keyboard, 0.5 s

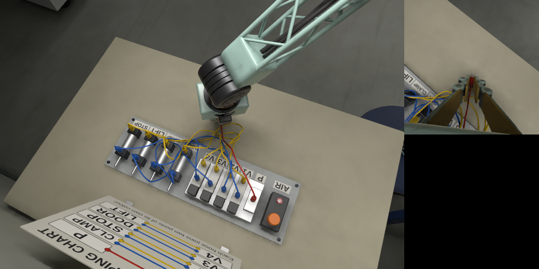R -4 799 389, -4 97 24, 99 0 14, 12. Camera 839, -7 92 37, 100 8 0

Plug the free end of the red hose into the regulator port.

> d25 r92 s44 k10 q3 l3 x12
